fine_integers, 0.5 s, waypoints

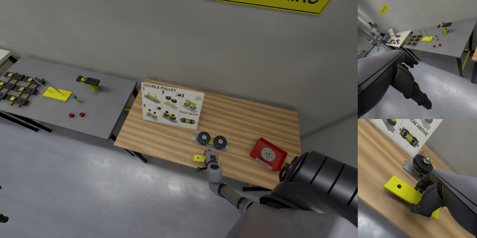R 219 -305 891, 0 0 -100, 63 -78 0, 36, tips 15 23 124, 23 74 125, 5 74 125, -11 41 63, -27 38 58. L 592 425 1312, 0 0 -100, -100 0 0, 96, tips 15 12 123, 26 -105 124, 5 -106 125, -16 -106 122, -40 -102 103. Base. Camera 205 -43 1883, 32 -30 -90, -69 -73 0
21946,-30547,89133,-29621,-10457,-48,3579,1499,2297,12364,2290,7374,12495,500,7377,12503,-1142,4068,6323,-2713,3784,5754,59197,42502,131221,-22224,22200,8,9600,1501,1198,12309,2592,-10543,12444,500,-10620,12530,-1612,-10634,12168,-3972,-10203,10318,0,0,0

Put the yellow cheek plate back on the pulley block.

21981,-30634,92919,-29625,-10450,-49,2079,1994,6511,10588,2090,5269,11903,500,5072,11605,-1147,4171,5790,-2715,3784,5469,59204,42486,131225,-22228,22204,6,9600,1501,1198,12309,2592,-10543,12444,500,-10620,12530,-1612,-10634,12168,-3972,-10203,10318,8,-9,1
